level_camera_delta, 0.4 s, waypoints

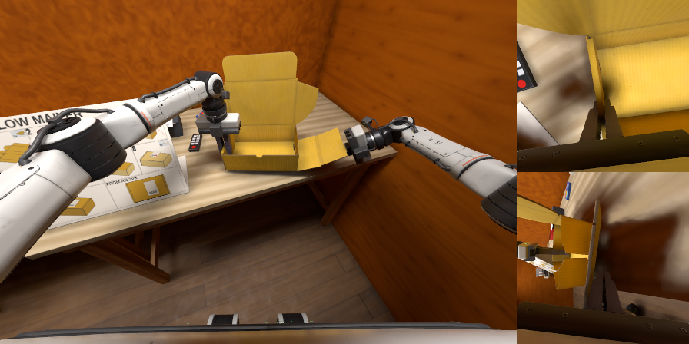R 209 444 445, -82 56 6, 56 83 -5, 3. L -113 444 467, 7 100 -1, 99 -7 -9, 9. Base. Head -1 49. Camera 1283, 0 75 66, 100 0 0

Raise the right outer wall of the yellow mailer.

R496486501500501485504 L501517500501500510495 B501500500
